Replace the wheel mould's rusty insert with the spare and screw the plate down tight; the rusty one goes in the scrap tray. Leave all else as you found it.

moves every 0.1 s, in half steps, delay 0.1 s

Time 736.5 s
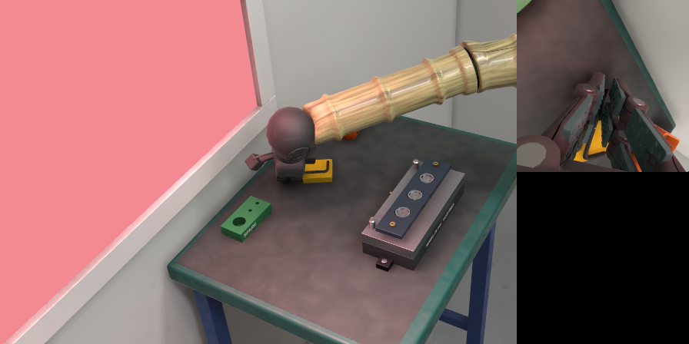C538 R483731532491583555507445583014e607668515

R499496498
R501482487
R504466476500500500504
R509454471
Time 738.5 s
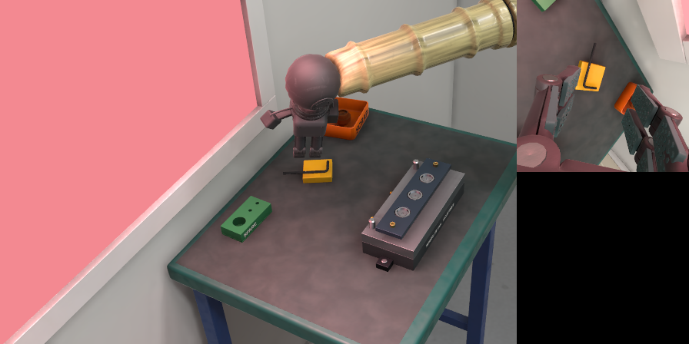C538 R495698519491583555508446584060e617649515

hold
hold
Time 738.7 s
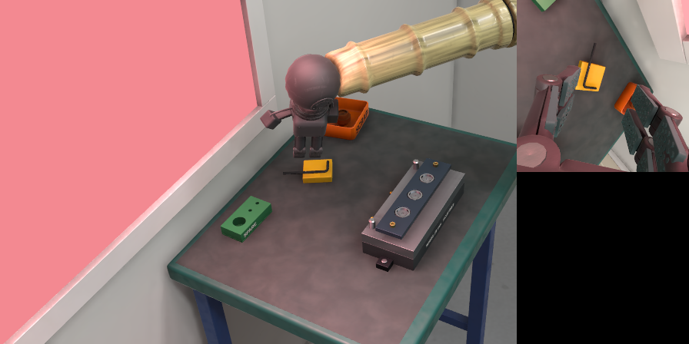C538 R495698519491583555508446584060e617649515

hold
hold
hold
hold
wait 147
done
